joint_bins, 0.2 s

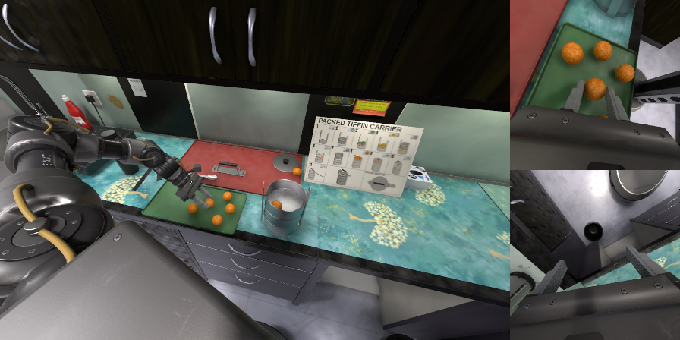R joints -4 132 -6 119 -58 31 128, 355 -523 327, 0 0 -100, 0 100 0, 110. L joints 77 81 -114 98 -32 28 -135, 396 451 43, 18 -63 -76, -91 -40 12, 39. Torso joints 799. Base. Head 33 44. Camera 119 45 658, 61 39 -69, 54 -84 0

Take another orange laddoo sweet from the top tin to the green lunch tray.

128 128 128 128 128 128 128 255 119 127 127 118 145 148 124 76 128 128 128 128 128 128
